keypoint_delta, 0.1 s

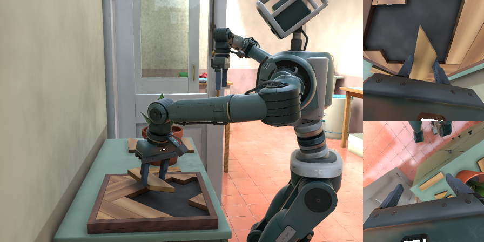R 170 153 1494, 0 100 0, -33 0 -94, 110. L -80 361 941, -15 97 20, -82 -1 -58, 48. Base. Camera 433, 0 20 98, 100 0 0

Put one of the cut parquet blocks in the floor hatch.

R500500500 L531502457507500499483500497 B500500500
